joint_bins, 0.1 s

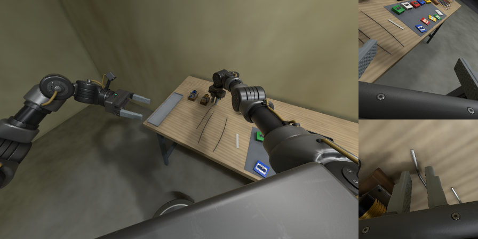R joints 68 20 0 15 -34 -80 -96, 701 -455 31, 1 -4 -100, -93 -36 0, 20. L joints 70 29 -56 92 -64 39 -115, 493 21 292, -36 -89 -29, -92 30 23, 110. Torso joints 781. Camera 125 -21 623, 62 -18 -76, -27 -96 0

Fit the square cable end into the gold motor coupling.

127 127 129 129 134 128 122 47 128 128 128 128 128 128 128 255 127
